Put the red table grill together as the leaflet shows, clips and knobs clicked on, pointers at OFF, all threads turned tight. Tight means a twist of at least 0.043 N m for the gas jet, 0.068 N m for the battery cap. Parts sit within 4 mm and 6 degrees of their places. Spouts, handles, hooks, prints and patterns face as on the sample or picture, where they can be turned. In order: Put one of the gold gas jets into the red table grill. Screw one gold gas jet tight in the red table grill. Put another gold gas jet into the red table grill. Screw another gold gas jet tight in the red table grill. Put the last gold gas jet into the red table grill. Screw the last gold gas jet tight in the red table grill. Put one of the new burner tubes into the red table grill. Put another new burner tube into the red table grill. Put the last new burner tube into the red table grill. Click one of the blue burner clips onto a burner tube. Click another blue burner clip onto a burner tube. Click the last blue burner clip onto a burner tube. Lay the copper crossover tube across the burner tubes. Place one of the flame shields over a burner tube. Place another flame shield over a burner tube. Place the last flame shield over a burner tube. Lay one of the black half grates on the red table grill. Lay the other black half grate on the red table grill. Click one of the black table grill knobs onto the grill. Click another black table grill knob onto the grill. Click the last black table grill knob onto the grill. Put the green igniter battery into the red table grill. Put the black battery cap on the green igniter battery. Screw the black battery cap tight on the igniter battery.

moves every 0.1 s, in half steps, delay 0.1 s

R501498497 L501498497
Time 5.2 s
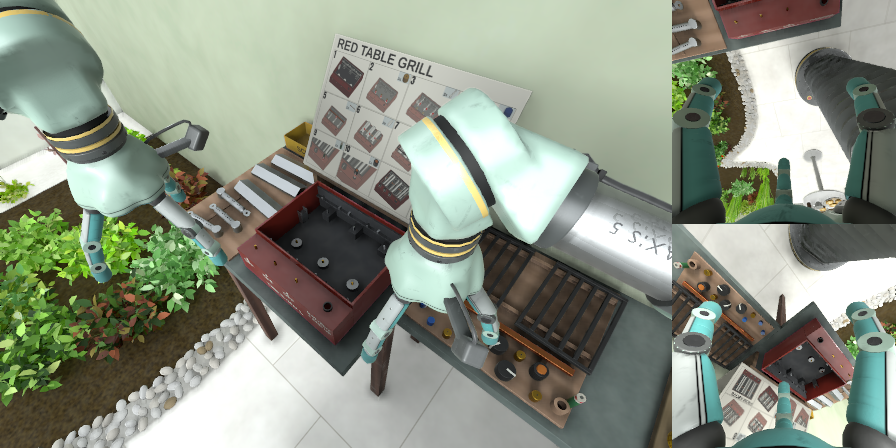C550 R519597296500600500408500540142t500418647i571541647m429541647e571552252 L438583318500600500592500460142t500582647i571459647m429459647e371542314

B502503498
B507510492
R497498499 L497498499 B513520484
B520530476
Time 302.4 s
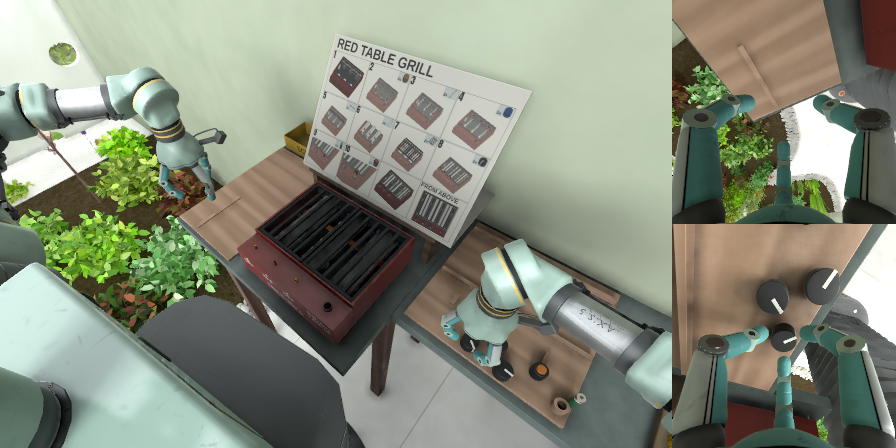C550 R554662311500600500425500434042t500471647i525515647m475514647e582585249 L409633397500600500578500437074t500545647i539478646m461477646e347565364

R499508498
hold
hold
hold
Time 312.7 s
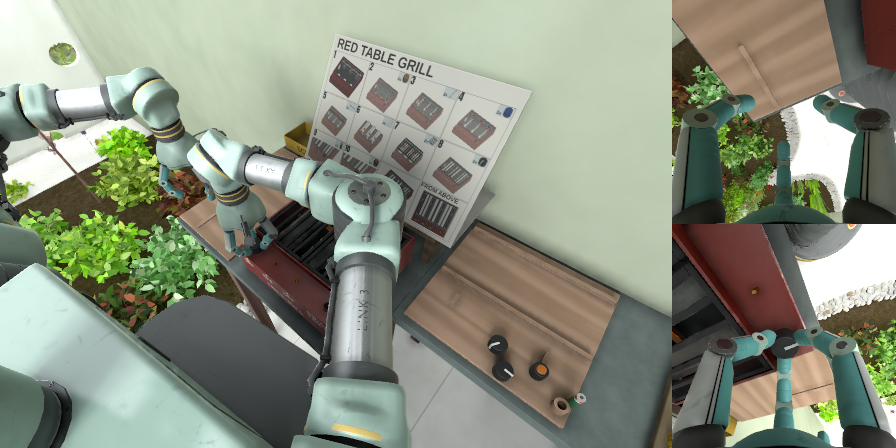C550 R446644361500600500401500515024t500481645i518511646m482511645e505583323 L409633397500600500578500437074t500545647i539478646m461477646e347566364

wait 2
R501494497
R501496497t500523488i471483481m528484482
Rt500508496i489494495m510494495
Rt500499500i501500500m499500500
Rt500498500i501501500m498501500
Rt500497500i502501500m498501500
Rt500497500i502501500m497501500
R501498496t500494500i505503499m495503500
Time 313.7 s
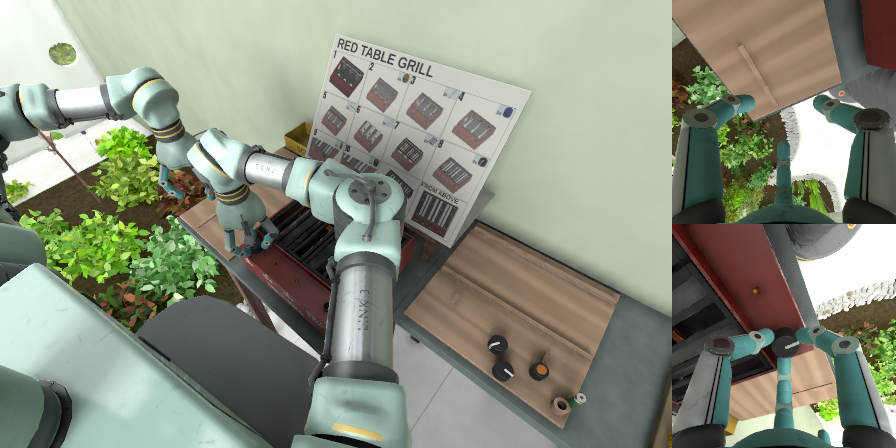C550 R446644361500600500401500515032t500477646i521513647m479513646e505583323 L409633397500600500578500437074t500545647i539478646m461477646e347566364

Rt500494501i505503500m496502501
Ri504502500
Rt500497501
hold
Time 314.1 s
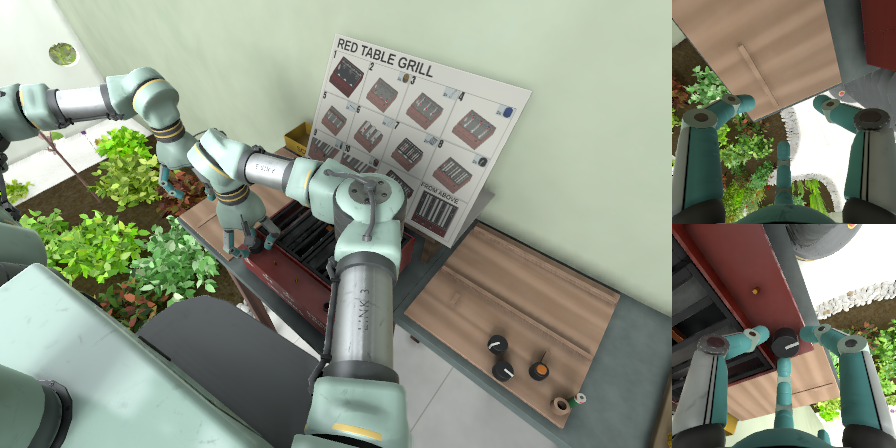C550 R446644361500600500401500515043t500470647i526515646m475515647e505583323 L409633397500600500578500437074t500545647i539478646m461477646e347566364

Rt500499500
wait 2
R501476496
R502454495
R506442494
R518444490500502500500
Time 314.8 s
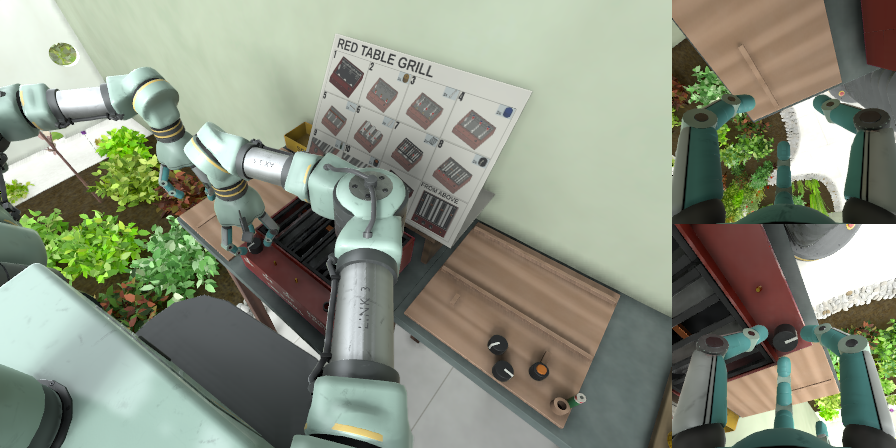C550 R446637361500600500401500515043t500470647i526515646m475515647e506579323 L409633397500600500578500437074t500545647i539478646m461477646e347566364

R542452479500506500500
R569462468500510500500
R601474455500514500500
R625484445500518500500
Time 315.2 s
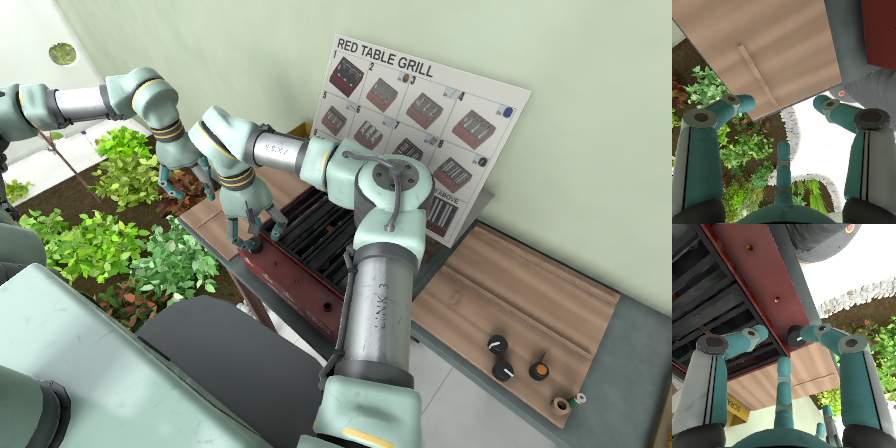C550 R457631357500600500402500520043t500470647i526515646m475515647e517575321 L409633397500600500578500437074t500545647i539478646m461477646e347566364

R639494438500520500500
R642502434500520500500
R642508434498520501500
R642514434498520501500e623522416
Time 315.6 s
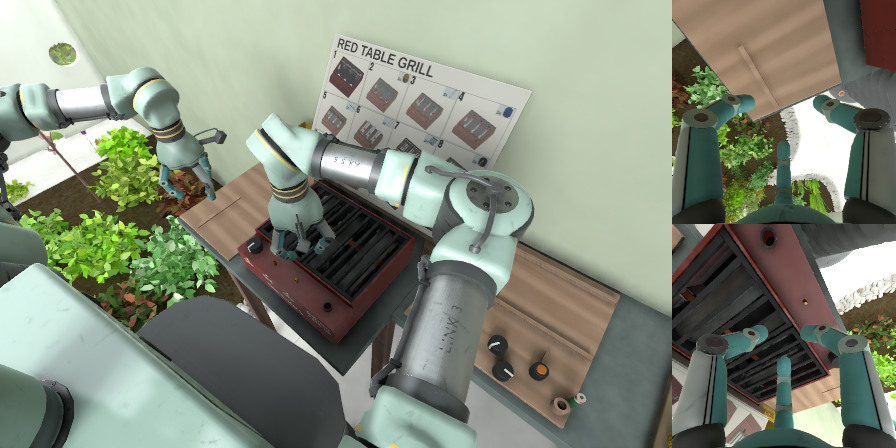C550 R482631346500600501405500532043t500470647i526515646m475515647e542576309 L409633397500600500578500437074t500545647i539478646m461477646e347566364

R642518434498520501500e616524406
R642524434499520498500e607528398
R642528434499520498500e600520390
R642532434499520498500
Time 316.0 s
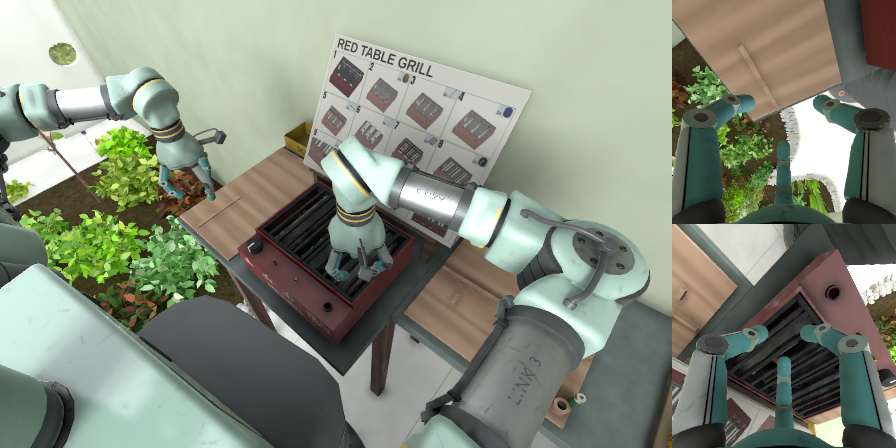C550 R507635335500600500410500543043t500470647i526515646m475515647e562581291 L409633397500600500578500437074t500545647i539478646m461477646e347565364

R642538434500520500500
R643536436500520500500
R642538434500520500500
R642540434499520498500
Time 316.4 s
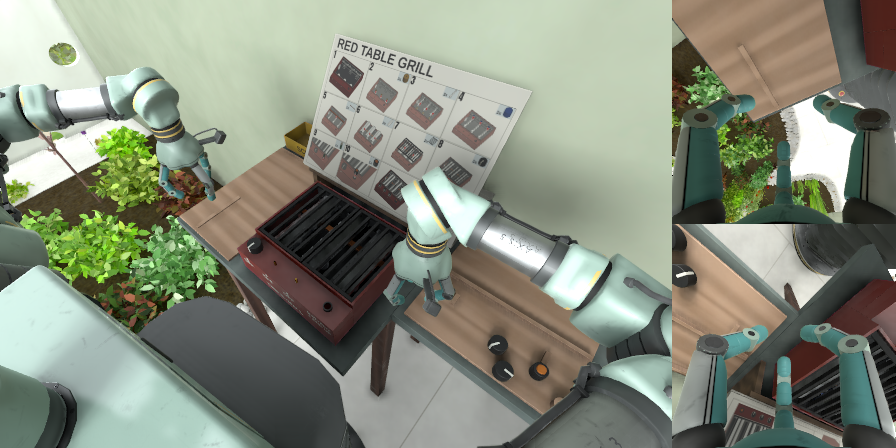C550 R536643322499600500417499556043t500470647i526515646m475515647e576584268 L409633397500600500578500437074t500545647i539478646m461477646e347566364

R642538434499522498500
R639538438499520498500
R622534443500518500500
R598530454500514500500
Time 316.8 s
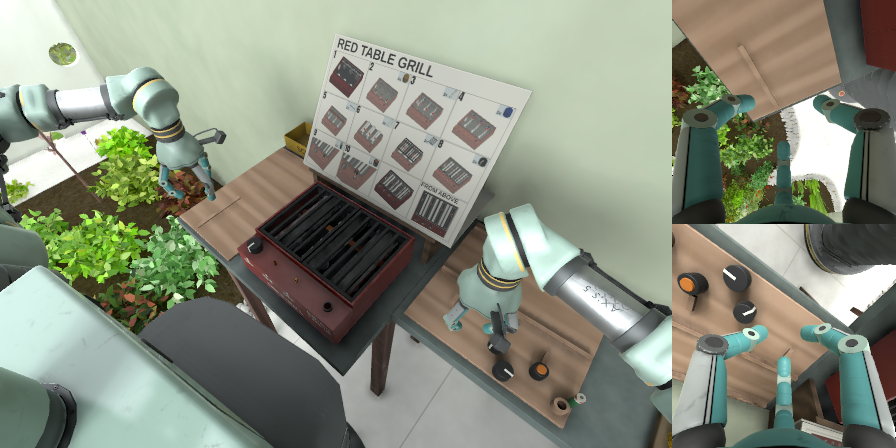C550 R558650313500600500423500564043t500470647i526515646m475515647e582587247 L409633397500600500578500437074t500545647i539478646m461477646e347566364

R566522469500510500500
R538516483
R516510492499502498500
R505504496
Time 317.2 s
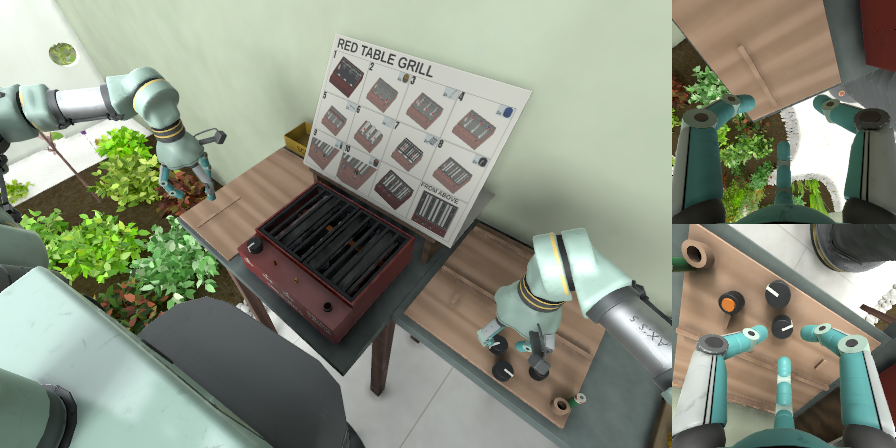C550 R567653309499600500426500568043t500470647i526515646m475515647e583588241 L409633397500600500578500437074t500545647i539478646m461477646e347566364

hold
hold
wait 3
R497496499
hold
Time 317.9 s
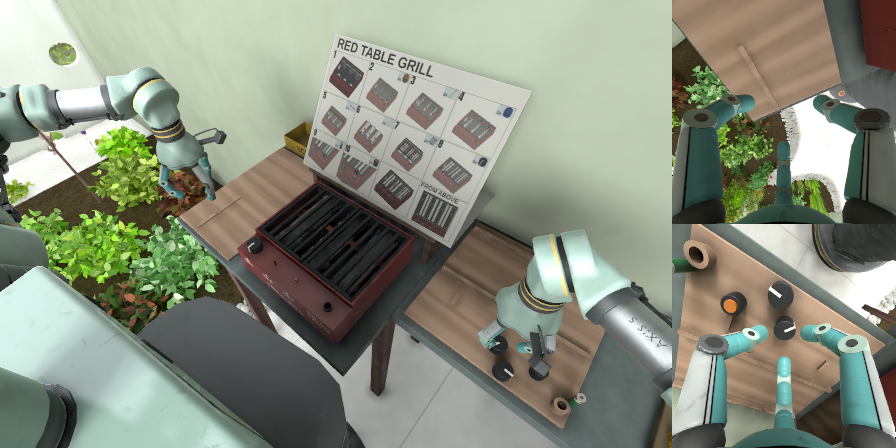C550 R567653309500600500426500568043t500470647i526515646m475515647e583588241 L409633397500600500578500437074t500545647i539478646m461477646e347566364

R497498499
hold
hold
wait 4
R499502498 Le506488504
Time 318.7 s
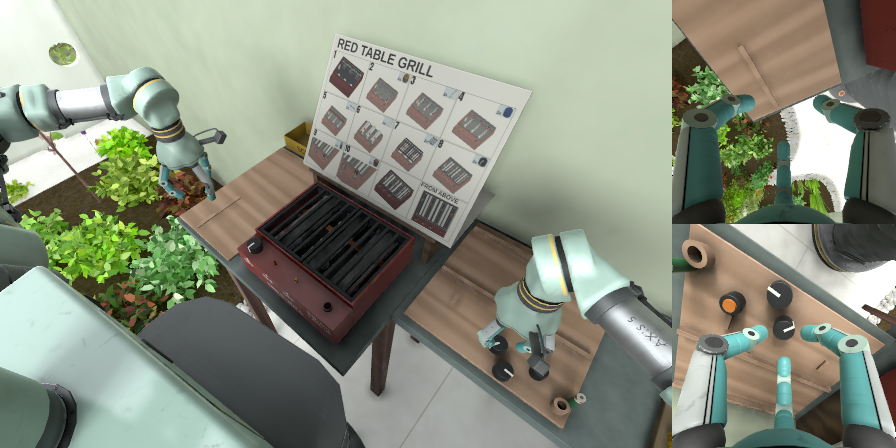C550 R567654309500600500426500568043t500470647i526515646m475515647e583588241 L409633397500600500578500437074t500545647i539478646m461477646e347566364

R499510498
R499518498
R497528499500498500500
R497530499
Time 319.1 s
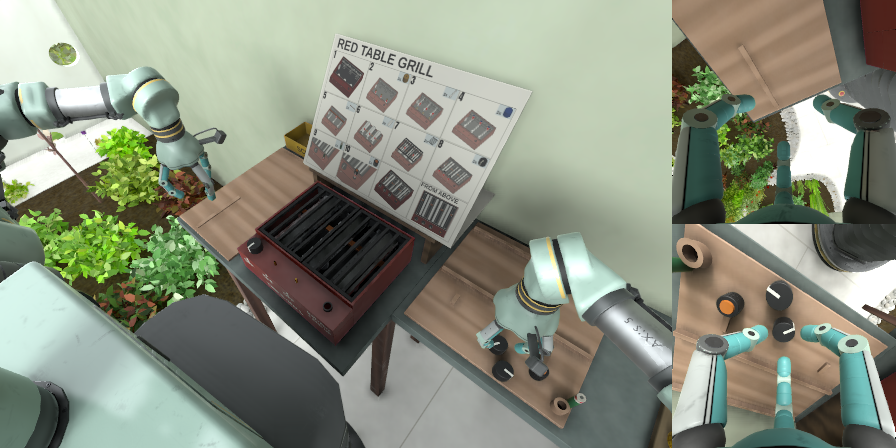C550 R567657309500600500426500567043t500470647i526515646m475515647e583589241 L409633397500600500578500437074t500545647i539478646m461477646e347565364

R499528498
R501524497
R501518497
R499512498
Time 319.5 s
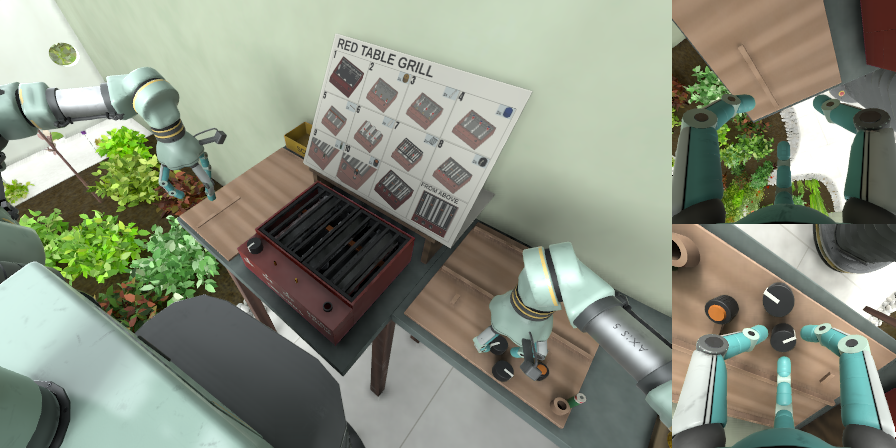C550 R567662310500600500426500567043t500470647i526515646m475515647e582591242 L409633397500600500578500437074t500545647i539478646m461477646e347565364

R499508496
R499504498
hold
hold
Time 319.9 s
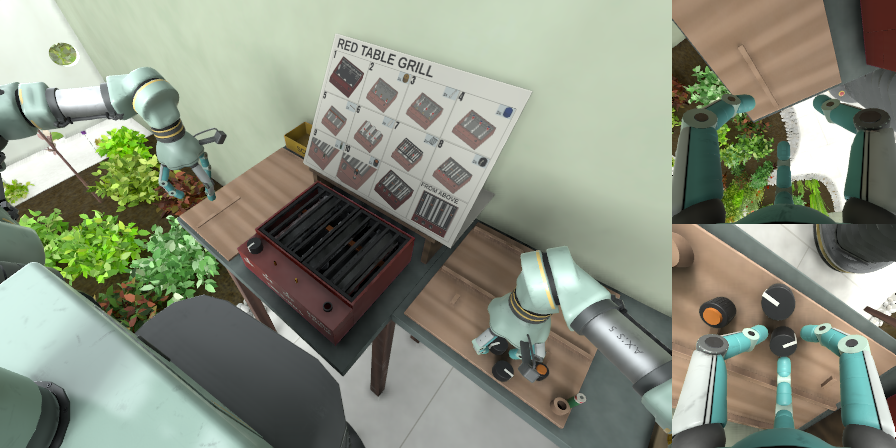C550 R567663310500600500426500567043t500470647i526515646m475515647e582592242 L409633397500600500578500437074t500545647i539478646m461477646e347565364

hold
Rt500509500i494496500m508496500
Rt500511500i490494500m510494500
Rt500502499i498499499m503498499
Rt500509496i489493495m512493494
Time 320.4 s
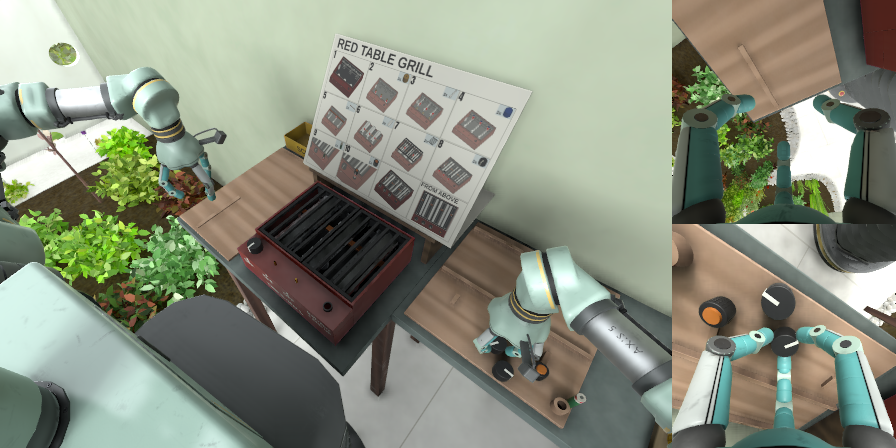C550 R567663310500600500426500567030t500477646i521512646m480511647e582592242 L409633397500600500578500437074t500545647i539478646m461477646e347565364

Rt500516492i480489489m521488488
Rt500522490i474485485m526485484
Rt500520490
hold
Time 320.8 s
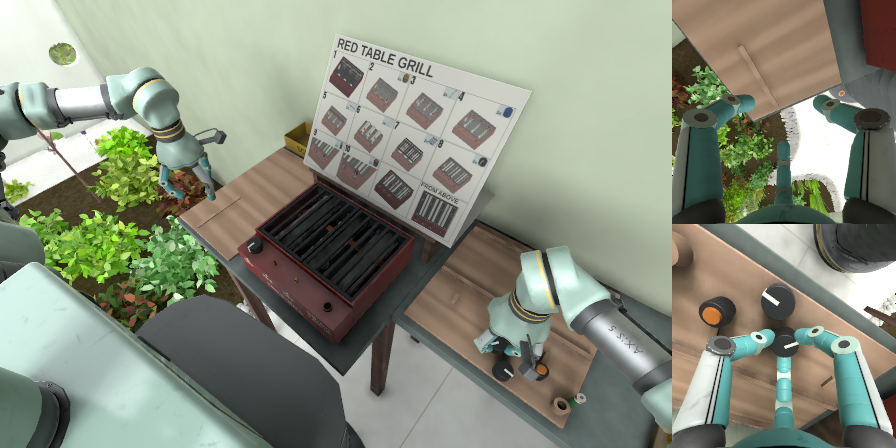C550 R567663310500600500426500567025t500480645i519511645m483510645e582592242 L409633397500600500578500437074t500545647i539478646m461477646e347565364

hold
R499494496
R499492496
R499486498
R499480498
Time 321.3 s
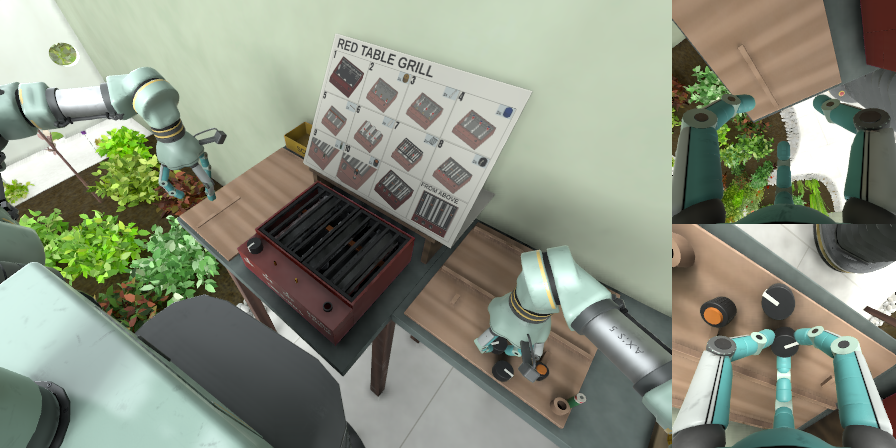C550 R567662309500600500426500567025t500480645i519511645m483510645e582592242 L409633397500600500578500437074t500545647i539478646m461477646e347565364

R499474498
R497468499
R494460500
R482454504500498500500
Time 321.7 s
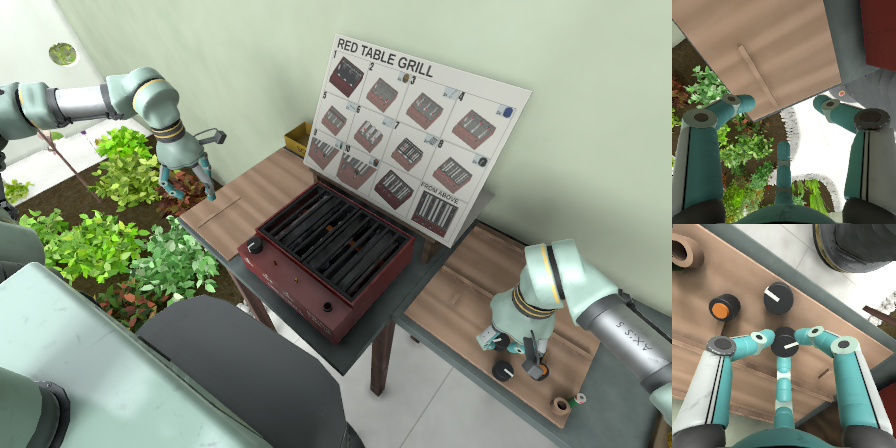C550 R566657310500600500426500567025t500480645i519511645m483510645e582589242 L409633397500600500578500437074t500545647i539478646m461477646e347565364

R458450514500492500500
R431448526500488500500
R398448537500484500500
R376446545500480500500
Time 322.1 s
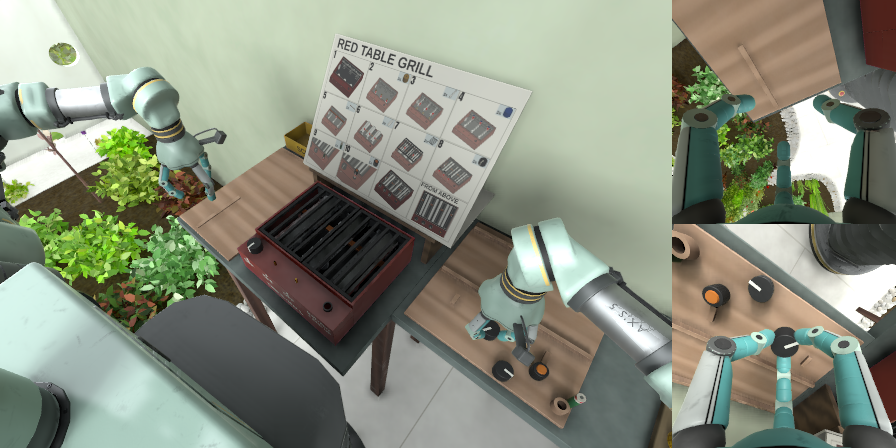C550 R556648314500600500422500563025t500480645i519511645m483510645e582586249 L409633397500600500578500437074t500545647i539478646m461477646e347565364

R361448550500478500500m525487485
R357448553500476500500
R355454552501476502500e451478629
R355458552501476502500
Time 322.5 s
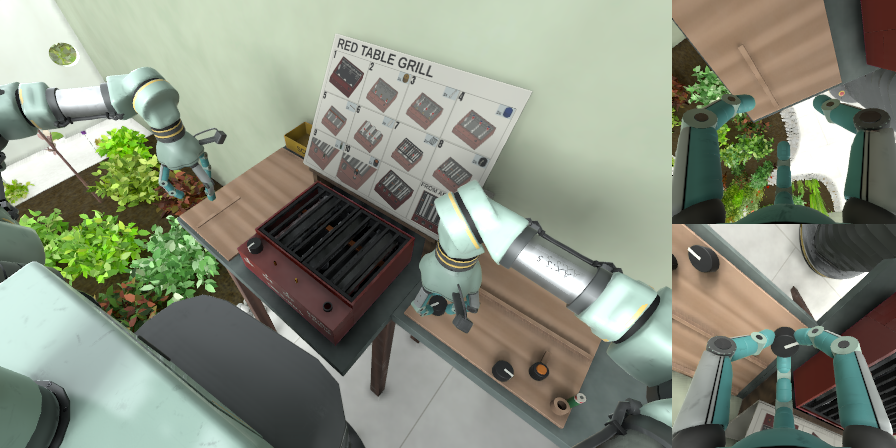C550 R531640323500600500414500551025t500480645i519511645m483510645e576583270 L409633397500600500578500437074t500545647i539478646m461477646e347565364

R357466551501476502500
R357472551500476500500
R357478551500476500500
R355482552500478500500
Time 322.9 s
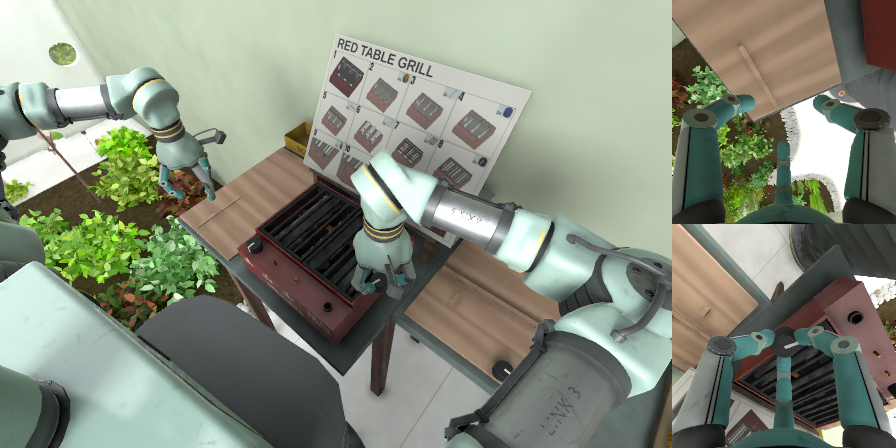C550 R505635333501600500407501537025t500480645i519511645m483510645e561579292 L409633397500600500578500437074t500545647i539478646m461477646e347565364

R355488552501478502500
R357494551501476502500
R358500548501476502500
R362504547503476501500
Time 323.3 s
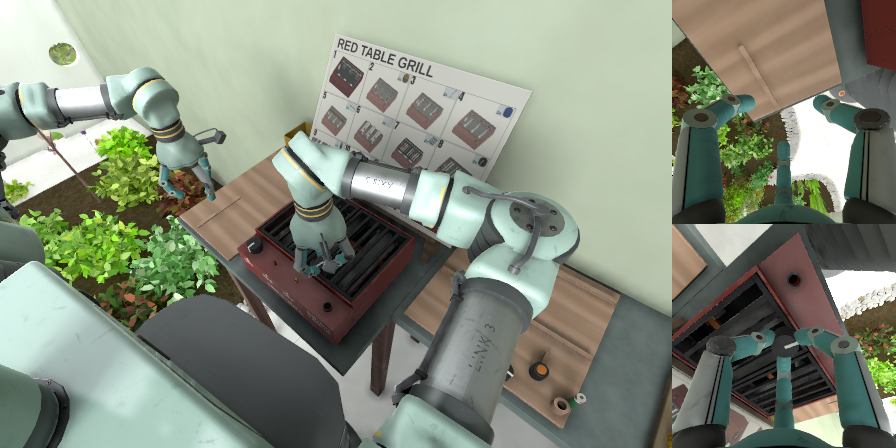C550 R479634343500600499403501524025t500480645i519511645m483510645e541578310 L409633397500600500578500437074t500545647i539478646m461477646e347565364

R379506541503480501500
R400510534503484501500
R434514523501490502500
R461516511501494502500
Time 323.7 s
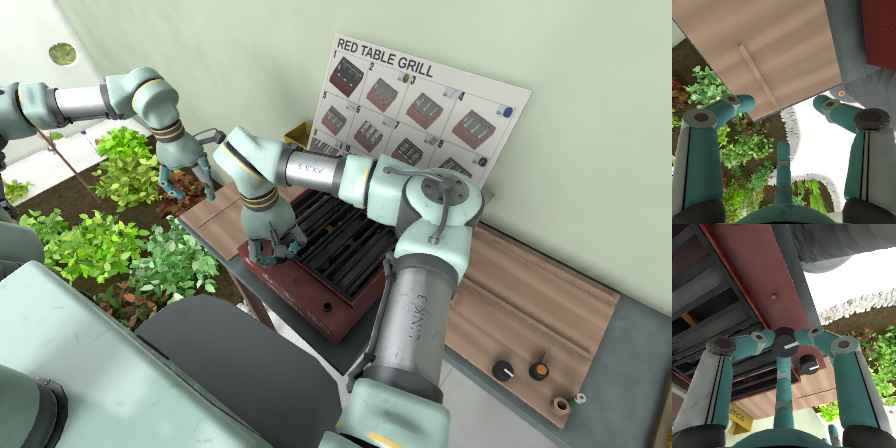C550 R459636350500600499401500513025t500480645i519511645m483510645e523579319 L409633397500600500578500437074t500545647i539478646m461477646e347565364

R486516503
R496516499
R501510497
R501504497502500499500
